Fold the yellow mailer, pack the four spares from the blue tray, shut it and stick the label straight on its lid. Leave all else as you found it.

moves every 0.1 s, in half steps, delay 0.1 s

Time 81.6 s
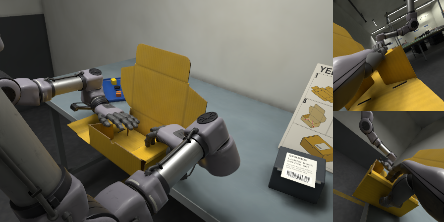C528 R497613402463583542446444563054t515512625i524581625m505581625r486581622l465581610e472582313 L460625434528578444441560553027t551395574i530357597m505347602r480356598l455377584e388576418

R492506506492498494500t500508499i500496500m500498499r501494500l501495500 L494508498t500501501l501503504
R488510506488498488500m500498500l501495500 L494510496
R490516506484498480500m500498500l501496500 Ll501502503
R492522504480498472500t500506500i500497500m500498501l501497500 Ll501502502
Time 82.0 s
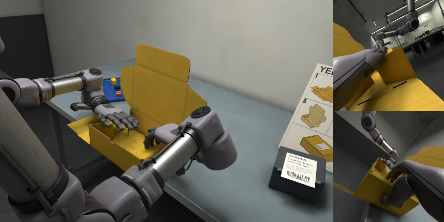C528 R496615403471589535440455566047t515516624i523577625m505579625r487576622l466576610e469583317 L460625434528578444441560553028t550395575i530357597m505347602r480356598l456378586e387576418

R490528502476500462500t501506500i500497500m500497500 L492510498l501501501
R490524500478500464500t501505500i500497500l500498500 Lt500499500l501503503
R492514498486500478500t500506500i500496500m500497500r500498500l501497500 Ll501500500
Rt500507499i500495500m500497500 Ll501500500
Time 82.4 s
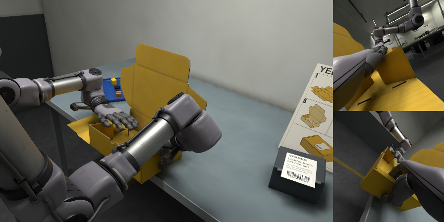C528 R495619403491597522433478571041t515520624i523575625m505576625r487575622l467573610e458584325 L459626434528578443441560553027t552395575i530357597m505347602r480356598l456380587e387576418

Rt501508499i500495500m500496500l501497500
Rt501509498i500493499m500496499r500498500l501497500 Lt501501500
Rt502510498i499493499m500496499
Rt502512498i500493499m500496500r500498499l500498500 Lt500500499
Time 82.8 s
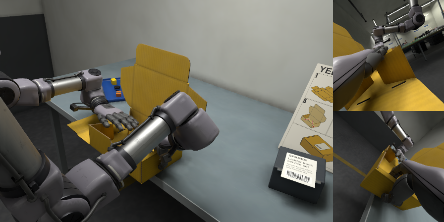C528 R496619403492597521432479571033t514523624i523571625m505572624r487573622l467569610e458584326 L460626434528578443440560553028t552395574i530357597m505347602r480356598l456379586e387576418

Rt502512498m500496500r500498499l500498500 Lt501500500
Rt501508499i500497500m500498500r500499500 Lt501500500l501500500
Rt501505499i500499500
R496500502t501503500i500501500m500501500l500499500 Lt502501500l501500501
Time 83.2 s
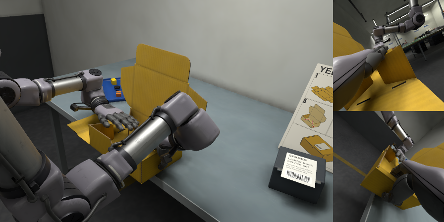C528 R496620403492597521432480571029t514525624i522568625m505569624r487571621l468567610e458584325 L460626434528577443440560553028t553395574i530357597m505347602r480356598l456378585e387576418

Rt501501500i500502500 Ll501501502
Rt501501500 Lt502502500l501500501
Rt500501500i500501500m500501501 Lt501501500l501501501
Rt500501500 Ll501500501
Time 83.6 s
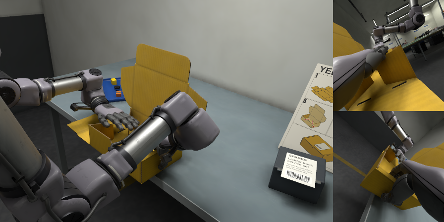C528 R496619403492597521432479571033t515523624i523570625m505571625r487571622l468567610e458584326 L460625434528578443441560553028t553396574i530357597m505347602r480356598l456377585e388576418

Rt500501500i500501500 Lt503501501l501501501
Rt500501500 Ll501501501
R498504498498500498500t500501500 Lt501500501l501501501
R498508496496500492500t500501500 L490510498500498506500t498500500l501501501
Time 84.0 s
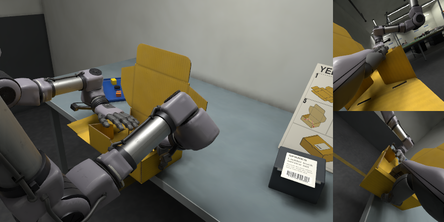C528 R496619403493598521432480571034t515522624i523571625m505571626r487571622l468567610e458584326 L460626434528578443440560553029t554396575i530357597m505347602r480356598l456378585e388576418

R496512496492500484500i500499500r500499500l499504500 L488510498502498510500t497499500l501501501
R496514494492502484500t501505499m500498499r500496500l500501500 L490510498502498512500l501501502
R498510496494502486500t500501500m500499500r500499500l499504500 L490510498502498510500l501502503
R500506496m500499500 Ll501502503
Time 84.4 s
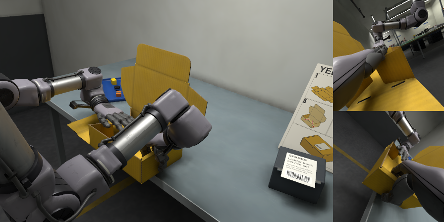C528 R496622402503599516431490572031t515525624i523571625m505571625r487569622l467569610e452584328 L458626435523581447437554555027t551395575i530357597m505347602r480356598l456377584e387577416

Rr500502500 Lt499500500l501502503
Rm500499500r500501500 Ll501502502
Ll501502502
Ll501502502
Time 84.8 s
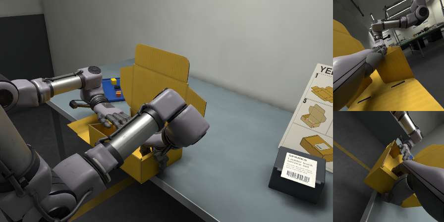C528 R496622402504599516431491572032t515524624i523571625m505571625r487571622l467571610e452584329 L458626434523581447437554555027t549394575i530357597m505347602r480356598l456378586e387577416

Lt501500500l501501501
Ll501501502
R500500500 Ll501501502
Lt501500500l501501502
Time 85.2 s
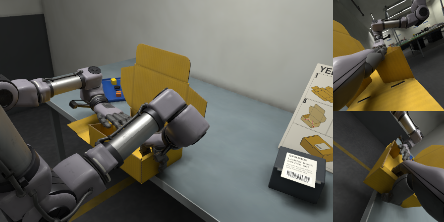C528 R496622402504599516431491572032t515524624i523571625m505571626r487571622l467571610e452584329 L458626434523581447437554555027t549394574i530357597m505347602r480356598l456378585e387577416

Lt502501499l501502502
Lt503501499l501501502
Rm500498499 Ll501501502
R500504496502500498500t500504500i500497500m500499500r500496500l501497500 Lt502500500l501501502
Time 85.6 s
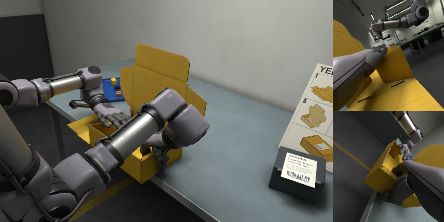C528 R496622402504599516431491572032t515524624i523571625m505571625r487571622l467571610e452584329 L459626434523581447437554555027t551395574i530357597m505347602r480356598l455377584e387577416

R500510492506500498500t500505500i500496500r500495500l501496500 Lt500500501l501502502
R500512490506500498500t500505500i500501500r500495500l501495500 Lt499500501l501503503
Rt500504500i500502500r500501500l501495500 Lt500501501l501502503
R502502498t500504500r500501500l501494500 Ll501501501
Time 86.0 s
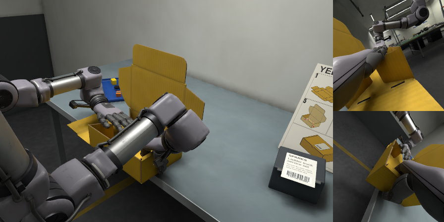C528 R496623401505598519431490572026t515529624i523570625m505570625r487568622l468566610e451585326 L458626434524581447437554556027t550395574i530357597m505347602r480356598l456379586e387577416

R502500498t500504500l501496500 Lt502501500l501501501
R502500496t500504500l500499499 Ll501501501
R502500496t500504500 Ll501501500
Rt500504500 Lt501500500l501500500
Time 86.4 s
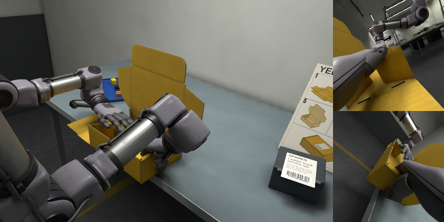C528 R497623400505598519431490572022t515533624i523571625m505570626r487569622l468566609e452585326 L459626434523582447437554556028t551395574i530357597m505347602r480356598l456379587e387577416

R502500498t500504500l500499500 Lt500499500l501500499
Rt501508497i500496499m500497499r500498499l500500501 Ll501500499
R500500498t503523490i499488497m500493497r500496499l500499500 Ll501500498
Rt505535481i498481494m500489496r500495498l500497499 Lt498500500l500499497
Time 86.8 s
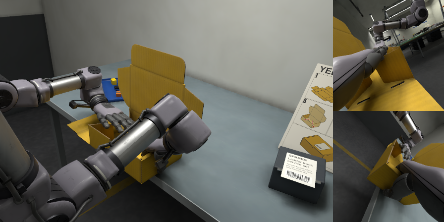C528 R497624400506598519431490572014t515538623i522566624m505567625r487568621l468567610e452585325 L458626434524582447438554556027t552395574i530357597m505347602r480356598l456379587e387577416

Rt505534481i499483495r500495499l500496499 Lt501501500l500498496
Rt504529484m500493498r500496499l500496499 Lt499500500l500498495
Rt505528484i499487495m500493498l500496500 Lt502501500l500497495
Rt505529484i499486495m500492498l500496500 L494508498t504501500l500497494
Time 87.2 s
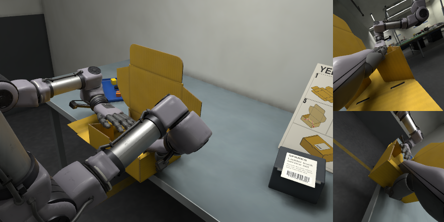C528 R498624400506598519431491572004t515543622i522561623m505563623r488565621l468566609e453585325 L458626434523581446436554555027t551395574i530357597m505347602r480356598l455377583e387577416

Rt505530483l500497500 L496506498498500502500l500499496
Rl500496499 Lt502501500l501500499
R496500504504502508500l500496499 Ll501501501
R496500502508502520500t506530483m500492497l500496499 L496506498l501501502
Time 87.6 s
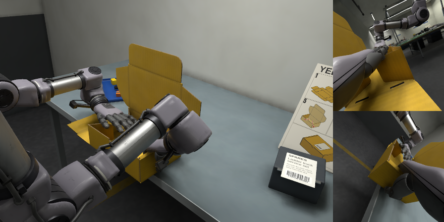C528 R497624400504598519431489572004t514543622i522561623m505563624r488564621l468566609e453585324 L458626434522581446436554555028t553395574i530357597m505347602r480356598l455376580e387577416

R498500500510500528500l499497500 Ll501501502
R500500500510498530500t506531482l499497500 Lt500500501l501501502
R500504500508500526500i499488495m500494497l499497500 Ll501500502
R498512498506504520500i499490496r500499500l500496500 Lt499500500l501500502
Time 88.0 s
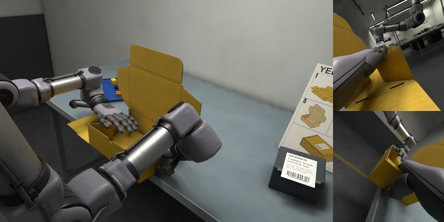C528 R496624400488596524431475568004t514541623i522559623m505560623r488563620l467569609e461584321 L458626434522581446436554555028t552395575i530357597m505347602r480356598l455377582e387577416

R498518498502504516500t507534481m500496498l500495500 Ll501501502
R494524498m500497498r500498500l500495500 Ll501501502
R492528496498506514500t507534480i499488495m500495498l500498500 Lt499500500l501500501
R490532496r500497500 Ll501501501
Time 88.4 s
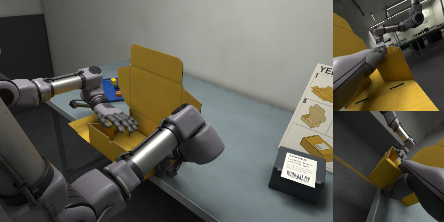C528 R496624400488596524431475568004t513541623i522559623m505560623r488562620l467571609e461584321 L458626434522581446436554555027t549394574i530357597m505347602r480356598l455377583e387577416

R490534494498506514500l500498500 Ll501501502
Ll501502502
Rr500496499l500497501 Ll501501502
Ll501501502
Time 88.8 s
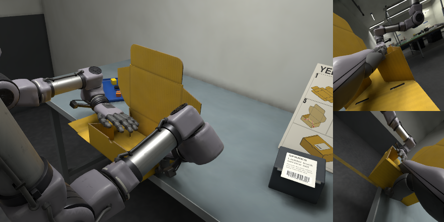C528 R496624400488596524431475568004t513541622i522559623m505560623r488562621l466575609e461584321 L459626435522581446436554555027t549394574i530357597m505347602r480356598l456377585e387577416

Ll501501501
R488534496496504512500l500497500 Ll501501501
R486536496492506510500 Ll501500500
R486538496490508508500 Ll501500501
R486540496490506506500 Ll501501501
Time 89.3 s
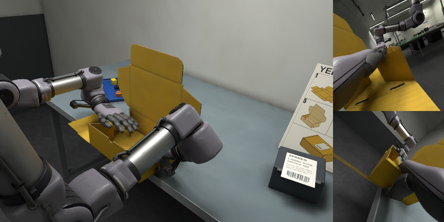C528 R496625400491597522432478570003t513542622i522560623m505561623r488562621l466575609e459584322 L459626434522581446436554555027t549394574i530357597m505347602r480356598l456377585e387577416

R486540496490504508500 Ll501501501
R484540496492504510500 Ll501500500
Ll501500500
Ll501500501
